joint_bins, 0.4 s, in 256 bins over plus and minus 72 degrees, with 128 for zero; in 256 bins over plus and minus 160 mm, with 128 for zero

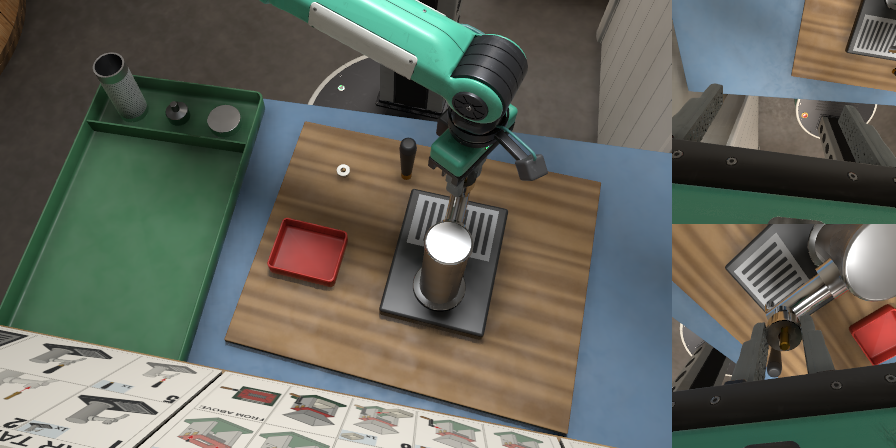R joints 83 -13 -101 65 -92 79 -166, 553 209 1009, 0 0 -100, 90 -44 0, 30. L joints 135 -13 129 108 -130 -59 -68, 499 469 1219, 0 0 -100, 0 -100 0, 110. Torso joints 781. Camera 1019 225 1785, -41 -19 -89, -30 95 -6

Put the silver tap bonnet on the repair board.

133 129 131 131 131 132 129 3 128 128 128 128 128 128 128 255 128
